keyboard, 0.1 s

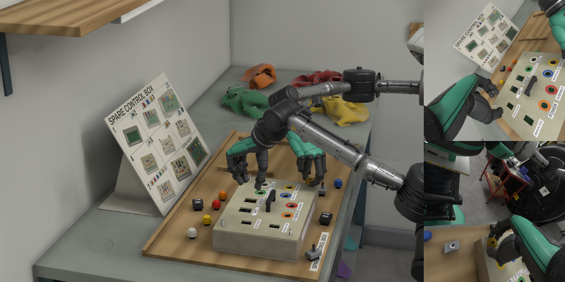R 244 802 1659, 0 100 1, 53 0 -85, 19, tips 14 28 124, 24 61 125, 6 62 125, -10 43 56, -22 42 51. L 76 714 1470, 1 100 0, 69 0 -73, 30, tips 15 -24 124, 23 -69 126, 7 -69 125, -10 -40 66, -22 -39 59. Base. Camera 898, -1 38 92, 100 2 0

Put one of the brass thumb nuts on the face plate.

R> f1 s1 x10
